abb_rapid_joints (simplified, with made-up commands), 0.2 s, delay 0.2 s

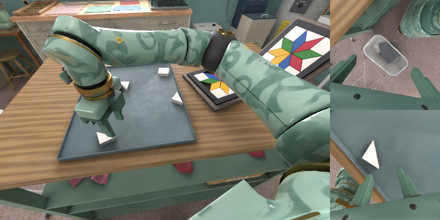R joints 99 16 -79 105 -133 126 -6, 426 -22 999, 0 -2 -100, 77 -64 1, 47. L joints 155 80 -115 139 164 -129 -149, 300 317 1082, 1 0 -100, -97 -26 -1, 110. Torso joints 277. Base. Head -28 48. Camera 161 -37 1310, 59 -32 -74, -47 -88 0
T_ROB_R: MoveAbsJ [99.0,16.3,-79.3,104.9,-133.0,126.3,-6.4], v10, fine, tool0;
T_ROB_R: g_MoveTo 47.3;
T_ROB_L: MoveAbsJ [155.4,80.4,-114.9,139.2,164.2,-128.6,-149.2], v10, fine, tool0;
T_ROB_L: g_MoveTo 110.0;
Set_torso [276.8];
Set_base [0.0,0.0,0.0];
Set_head [-28.1,48.0];

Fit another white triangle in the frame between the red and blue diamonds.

T_ROB_R: MoveAbsJ [97.6,8.4,-79.8,98.0,-135.2,125.4,-1.8], v200, fine, tool0;
T_ROB_L: MoveAbsJ [155.3,80.5,-114.9,139.2,164.1,-128.4,-149.3], v10, fine, tool0;
